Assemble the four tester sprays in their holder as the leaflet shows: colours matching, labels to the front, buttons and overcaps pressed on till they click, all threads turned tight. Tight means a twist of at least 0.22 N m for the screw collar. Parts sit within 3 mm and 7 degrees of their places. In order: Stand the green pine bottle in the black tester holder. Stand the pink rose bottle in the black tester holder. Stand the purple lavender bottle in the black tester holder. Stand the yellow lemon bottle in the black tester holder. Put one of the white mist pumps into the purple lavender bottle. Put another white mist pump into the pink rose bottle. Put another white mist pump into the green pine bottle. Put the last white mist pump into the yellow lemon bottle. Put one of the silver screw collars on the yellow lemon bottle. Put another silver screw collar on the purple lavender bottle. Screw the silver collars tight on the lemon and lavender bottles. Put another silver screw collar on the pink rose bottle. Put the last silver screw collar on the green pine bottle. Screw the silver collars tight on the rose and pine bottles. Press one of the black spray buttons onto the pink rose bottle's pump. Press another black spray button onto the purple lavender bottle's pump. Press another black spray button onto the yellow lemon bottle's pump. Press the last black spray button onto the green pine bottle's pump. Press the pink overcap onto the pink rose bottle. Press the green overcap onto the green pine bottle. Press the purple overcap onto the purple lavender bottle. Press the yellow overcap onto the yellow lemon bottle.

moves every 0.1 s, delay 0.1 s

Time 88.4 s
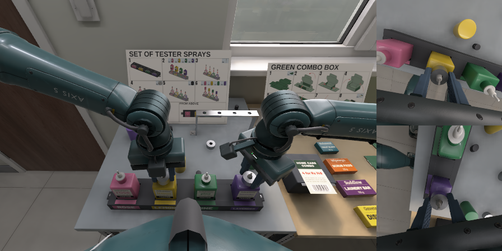C544 R539595305500600500468500595032e613542290 L484596305500600500600500496033e416510307 E500545

R500501500500552500500 L500501500500551501500
R500500500500551500500 L500501500500551501500
R499500500499551500500 L499500501500551500500
R499501500499551500500 L499501500500551500500e499504501
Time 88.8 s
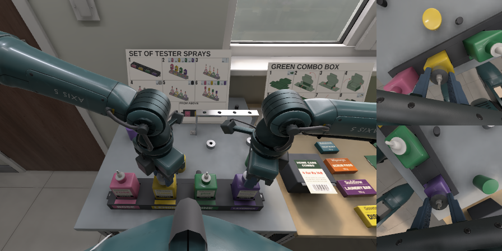C544 R539595305499600501545500589032e613542290 L484596304499600500568501426033e415512307 E500545

R499501499500552500500 L500501500501552501500
R500501499500551500500 L500500500501551501500
R499500500499551501500e501500499 L500500501500551500500e499503500
R499500500499552501500 L500501501500551500500
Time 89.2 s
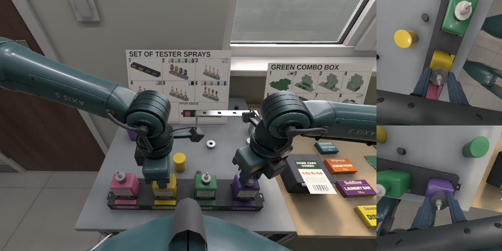C544 R539595304500600501595500531032e613544290 L484596304499600500495500400033e414515307 E500545

R499500500500552501500 L500501501500552500500
R499501500500552501500 L500500500500552500500
R499501500499553501500 L500500500500552500500e500502500
R499500500499552500500e501501500 L500501500501551500500
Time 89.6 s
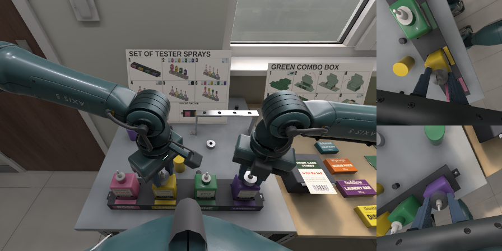C544 R539595304500600501589501454032e613544290 L484596304499600500426499433033e413517308 E500545

R500500500500551500500 L500501501500551500500
R500500501500548500500 L500500501500552500500
R500500500500530501500 L500500500500552500500
L500501500501551501500e500502501
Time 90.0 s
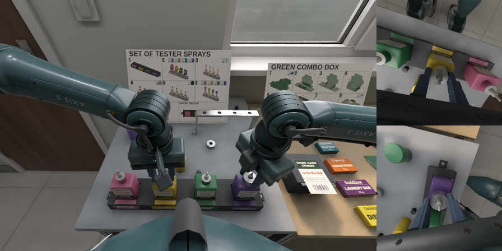C544 R539595304500600500531500405032e613545290 L484596305500600500400500506033e413518308 E500545

L500501500500552501500
R499500500500500500500 L499500501500552500500e500499499
L499501500500551500500
L499501500501549501500
